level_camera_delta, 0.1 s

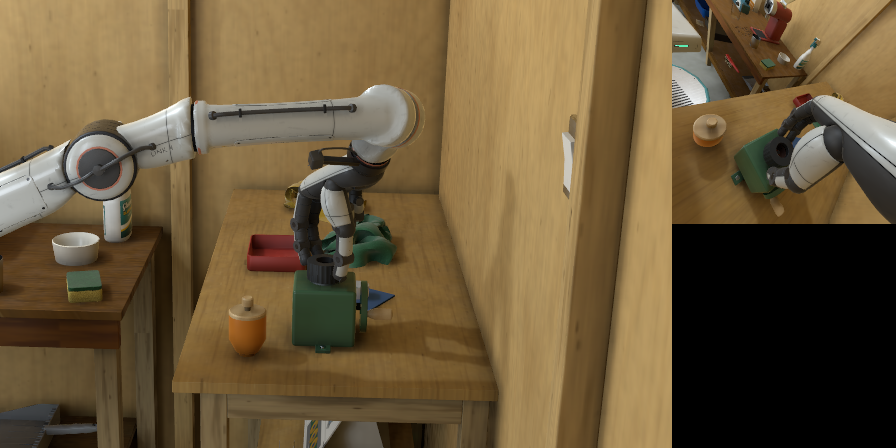R 1 597 1678, 1 100 0, -51 1 86, 65, tips 21 23 177, 34 110 178, 9 109 178, -14 60 84, -31 59 76. Camera 726, 1 30 95, 100 -3 0

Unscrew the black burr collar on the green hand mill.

R500501499500509500500t500500500i500500500m500500500r500497506l501497506
